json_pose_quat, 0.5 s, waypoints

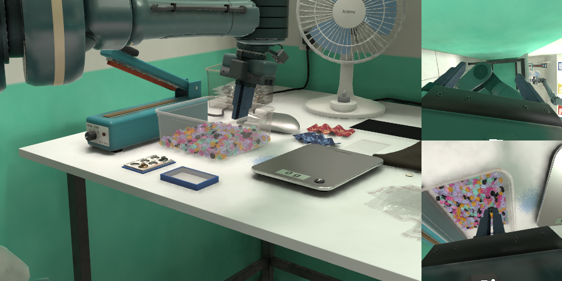R 363 -614 823, -3 19 -98, -87 -49 -7, 7. L 78 343 513, 80 -57 -18, -8 -41 91, 110. Base. Camera -788 -144 1125, 91 -32 -28, -33 -94 0
{"right": {"position": [0.363, -0.614, 0.823], "rotation": [0.077, -0.862, 0.498, 0.059], "gripper": 0.007}, "left": {"position": [0.078, 0.343, 0.513], "rotation": [0.501, 0.739, 0.214, 0.397], "gripper": 0.110}, "base": [0.000, 0.000, 0.000]}

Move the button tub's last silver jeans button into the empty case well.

{"right": {"position": [0.337, -0.543, 0.877], "rotation": [0.027, -0.866, 0.498, 0.047], "gripper": 0.000}}
